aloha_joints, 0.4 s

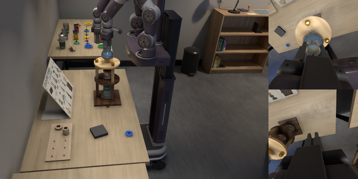R joints 6 -2 41 109 0 32 -2, 351 -220 361, 0 0 -100, -6 -100 0, 13. L joints -32 -5 30 117 -1 39 2, 297 44 410, 0 1 -100, -50 -87 -1, 47. Torso joints 811. Base. Camera 423 1694 1103, -17 -84 -52, -98 16 6
[-0.552, -0.087, 0.515, 2.037, -0.009, 0.682, 0.035, 0.50, 0.104, -0.036, 0.715, 1.903, -0.004, 0.561, -0.041, 0.13, 0.811, 0.000, 0.000, 0.000]

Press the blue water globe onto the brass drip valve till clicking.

[-0.555, -0.092, 0.511, 2.040, -0.015, 0.698, 0.038, 0.40, 0.103, -0.040, 0.712, 1.905, -0.004, 0.566, -0.041, 0.13, 0.810, 0.000, 0.000, 0.000]
